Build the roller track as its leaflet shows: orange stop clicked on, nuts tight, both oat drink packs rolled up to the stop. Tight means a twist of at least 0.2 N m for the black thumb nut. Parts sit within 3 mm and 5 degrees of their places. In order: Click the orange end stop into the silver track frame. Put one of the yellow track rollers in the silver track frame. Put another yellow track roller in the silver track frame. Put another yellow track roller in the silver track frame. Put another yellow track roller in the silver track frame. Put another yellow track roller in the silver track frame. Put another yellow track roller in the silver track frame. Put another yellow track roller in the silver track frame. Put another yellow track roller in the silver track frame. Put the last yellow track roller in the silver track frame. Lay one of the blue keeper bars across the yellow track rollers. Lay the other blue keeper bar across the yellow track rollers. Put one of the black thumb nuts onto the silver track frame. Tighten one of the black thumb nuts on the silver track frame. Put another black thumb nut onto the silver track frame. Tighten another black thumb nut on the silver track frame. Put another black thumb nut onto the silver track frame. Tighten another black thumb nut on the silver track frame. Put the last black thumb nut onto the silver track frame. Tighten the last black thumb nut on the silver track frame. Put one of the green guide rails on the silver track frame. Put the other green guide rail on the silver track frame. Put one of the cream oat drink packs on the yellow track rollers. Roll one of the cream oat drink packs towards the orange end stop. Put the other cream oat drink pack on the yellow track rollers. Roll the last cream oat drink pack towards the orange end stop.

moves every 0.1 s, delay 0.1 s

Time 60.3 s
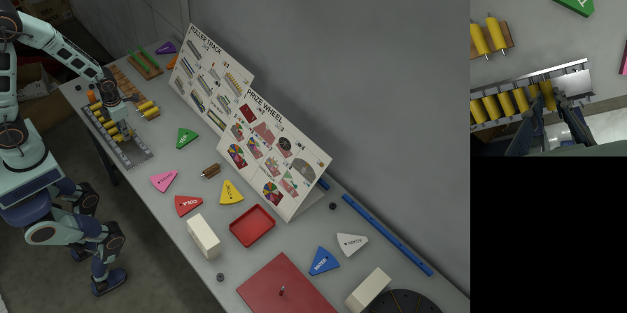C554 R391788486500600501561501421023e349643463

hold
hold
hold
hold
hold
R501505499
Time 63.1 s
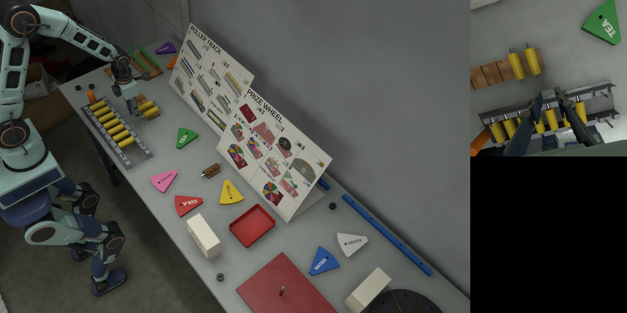C554 R399784520500600499561500421030e354650478

R512502552
R509505538
R505508524
R502505509
R501501503
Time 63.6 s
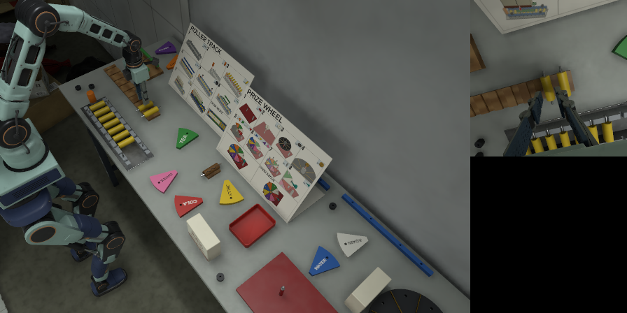C554 R403787537500600500561500421030e359658488

hold
hold
R500510499
R500519499
R500523499
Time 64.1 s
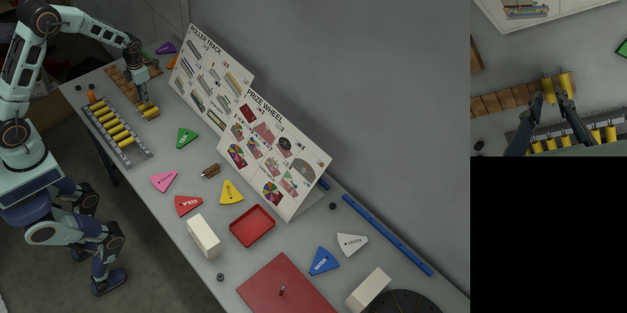C554 R403791537500600500561500421030e360660490

R500519500
R500511500
R500504500
hold
R500500500500500500486
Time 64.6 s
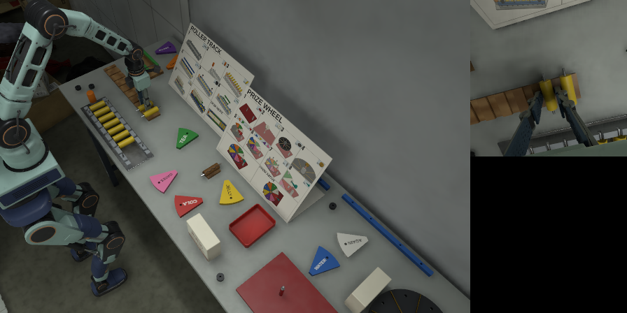C554 R403796537500600500561500421030e362662491

hold
hold
hold
hold
hold
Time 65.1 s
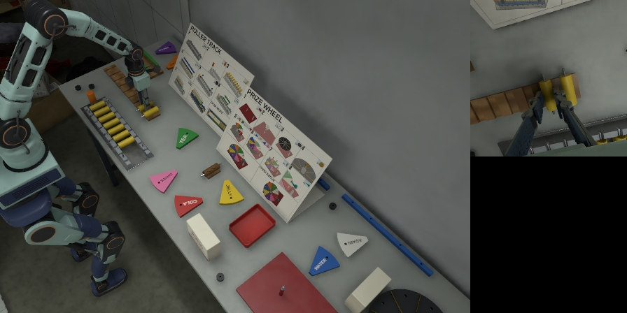C554 R403796537500600500561500421023e362662491

R500500500500500500490
hold
hold
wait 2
R500488499
R500476495
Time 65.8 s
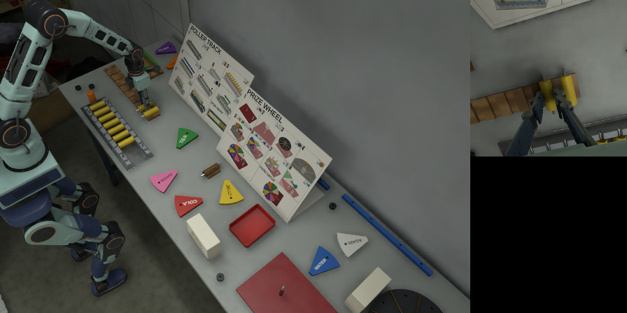C554 R403795537500600500561500421023e361661491

R499472481
R497477468
R497482459
R496487454
R495494448
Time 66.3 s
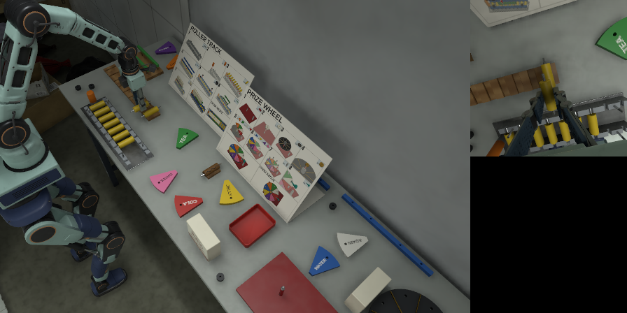C554 R402783520500600501561501421023e355650477

R495498441
R494500439499501500500
R494502440
R495506444
R496510450
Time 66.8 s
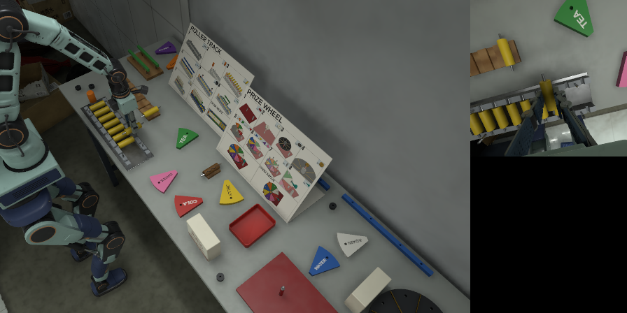C554 R399784488500600501561500421023e350644462

R497514464
R497515479
R499510491
hold
hold
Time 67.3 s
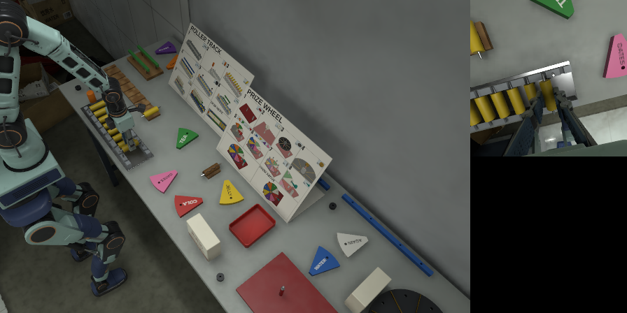C554 R398789477500600500561500420023e353644460

hold
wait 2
R500505500
R499511500
R500512500500499500500
R500509500
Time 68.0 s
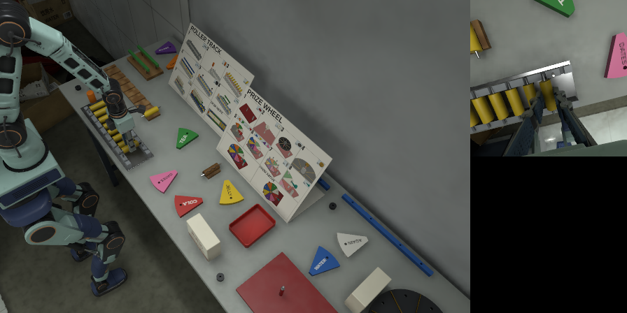C554 R397792477500600500561500421023e356646461

R500505500
hold
hold
R500500500500500500510
R500500500500500500507
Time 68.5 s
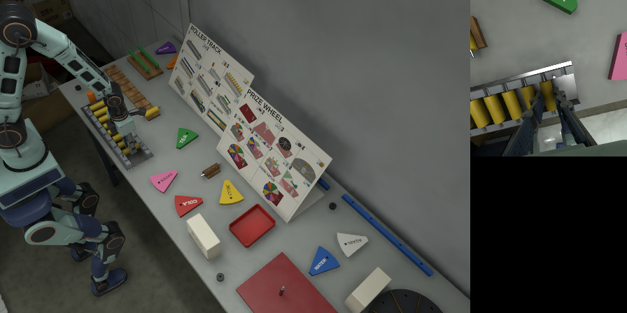C554 R397794477500600500561500421025e357646462

hold
hold
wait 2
R500488501
R501477505
R504477519
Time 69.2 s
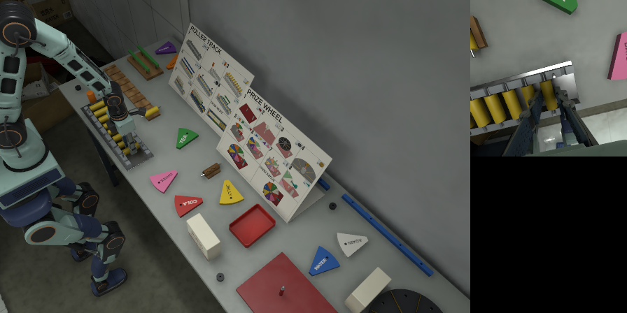C554 R398791477500600500561500421030e353644460

R508485534
R513492549
R515495559
R515498564
R515500563
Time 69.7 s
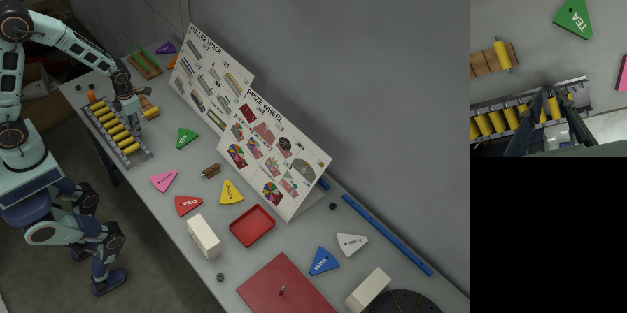C554 R404784501500600500561500421030e355648471

R514501559
R513502553
R509505538
R505508522
R502505509
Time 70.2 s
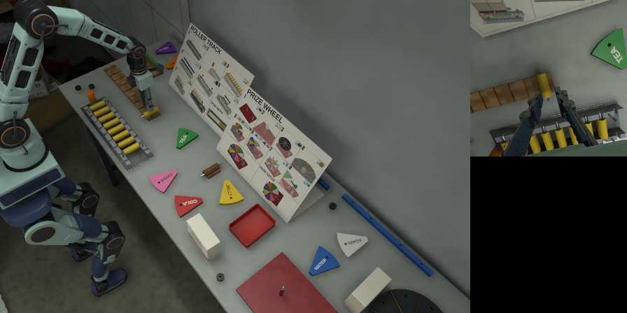C554 R410786527500600499561499421030e361657484

hold
hold
hold
R500510499
R500520499
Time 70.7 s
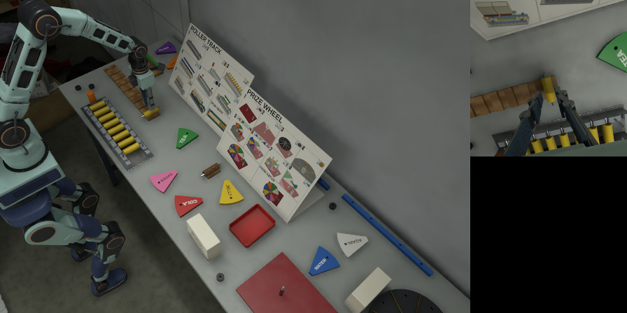C554 R410787529500600500561500421030e362658485

R500523499
R500519500
R500511500
hold
hold
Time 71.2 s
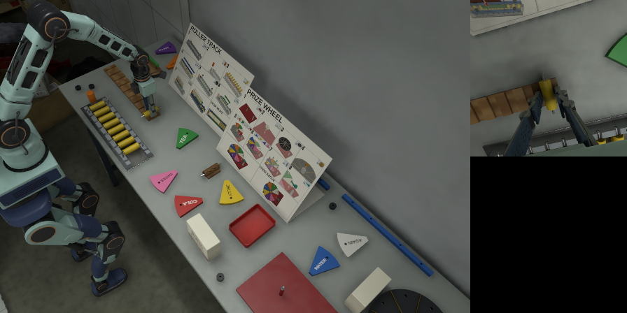C554 R410796528500600500561500421030e365662488

R500500500500500500486
hold
hold
hold
hold
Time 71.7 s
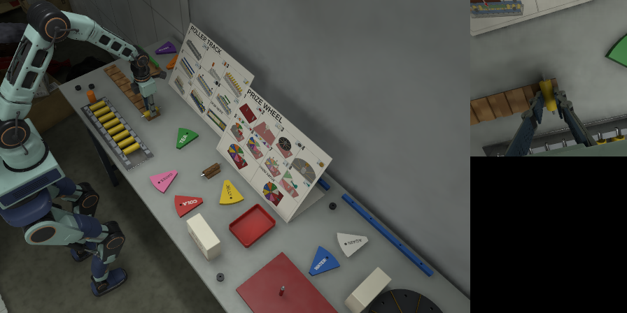C554 R410796528500600500561500421024e365662488

hold
R500500500500500500490
hold
hold
hold
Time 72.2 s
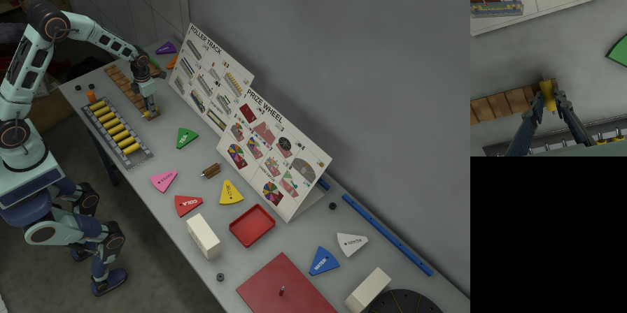C554 R410796528500600500561500421023e365662487

hold
R499487498
R499474493
R498469476
R496475458
R495481444
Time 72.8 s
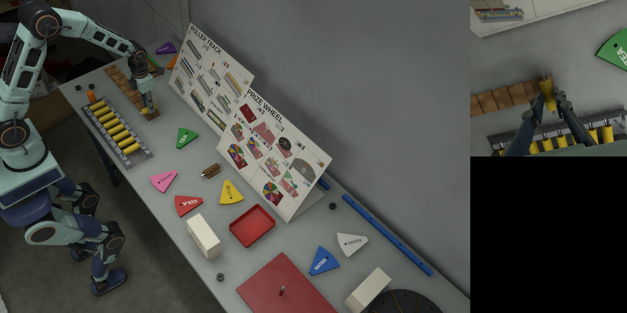C554 R410786521501600500561500421023e359653478

R494486437
R494490433
R494493433499501501500
R494496436
R494499441
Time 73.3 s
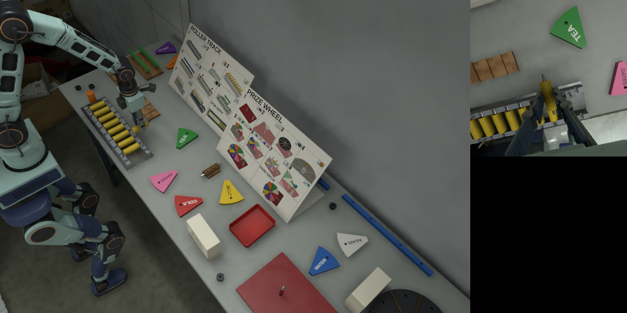C554 R406780487500600501561500421023e351643460

R495505455
R497513470
R499521484
R500524494
R500515499
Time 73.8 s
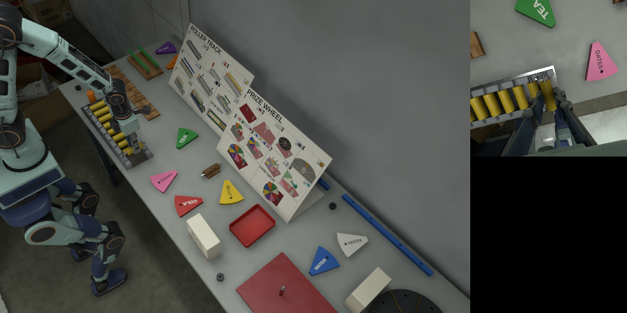C554 R404786469500600500561500420023e355645457

R500505500
hold
hold
R500505500
R499511500
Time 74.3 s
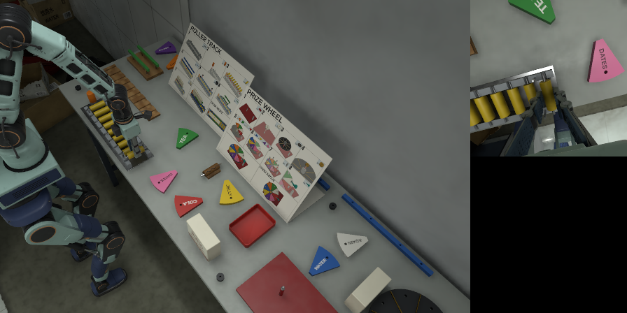C554 R404789469500600500561500420023e357645457

R499512500
R500510500
hold
R500502500
hold
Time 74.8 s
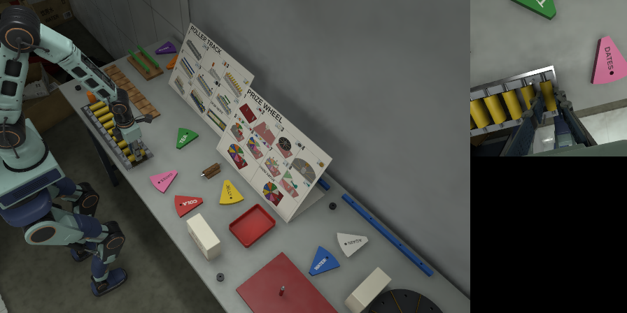C554 R404794468500600500561500420023e360647458

hold
R500500500500500500510
R500500500500500500507
hold
hold
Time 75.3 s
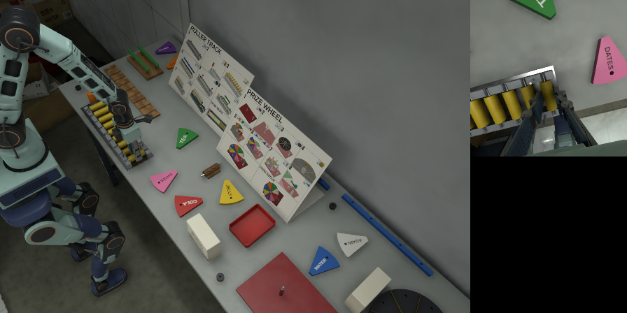C554 R404794468500600500561500420030e360647458

hold
hold
R500487500
R500473500
R499460500
R500454500
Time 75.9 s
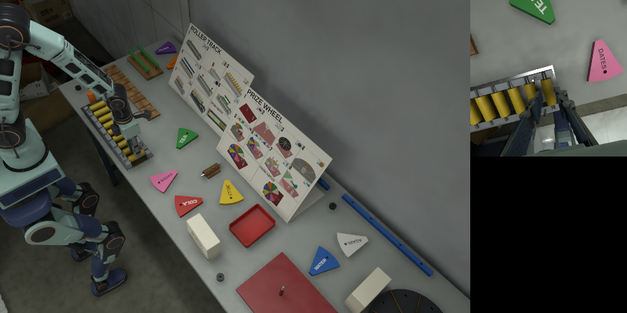C554 R404784468500600500561500420030e352643455

R500458499
R500468499
R500484500
hold
R500500500
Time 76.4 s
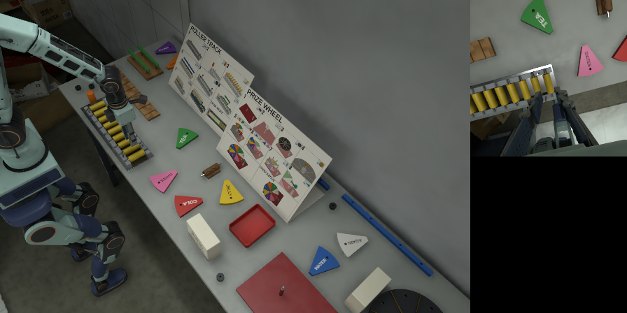C554 R404770468500600500561500420030e341639452

hold
hold
hold
B500498500
B501496500
R500500500 B501494500
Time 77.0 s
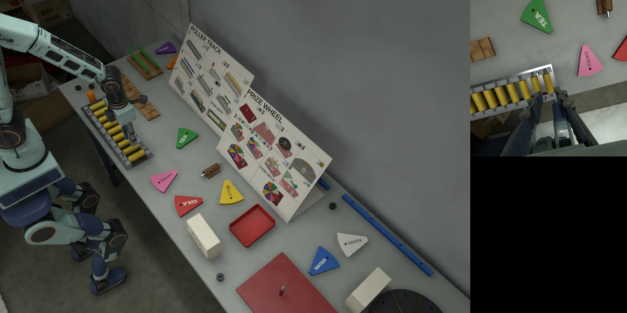C554 R404770468500600500561500420030e342639451

B501493500
B501492500
B502490500
B502488500
B502486500
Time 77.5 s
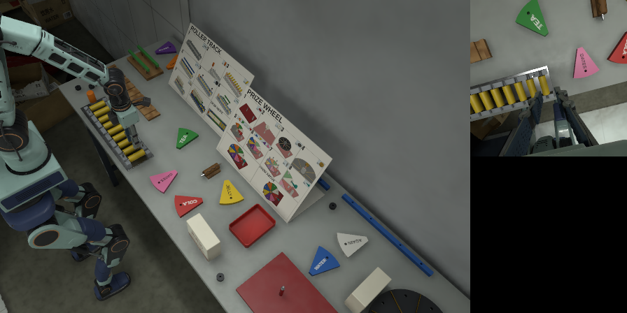C554 R408770464500600500561500420030e345639448

B502485500
B502484500
B503483500
B503481500
B503479500
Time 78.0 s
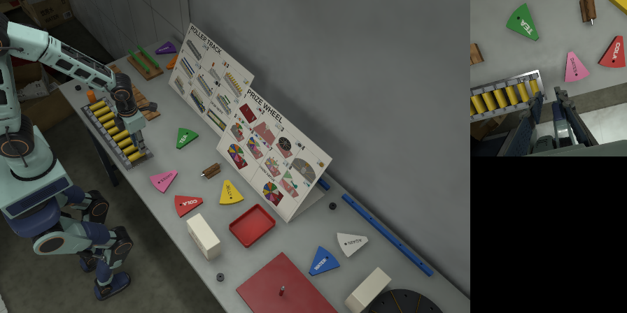C554 R415770458500600500561500420030e352639441

B503478500
B504477500
B504476500
B504474500
B504472500
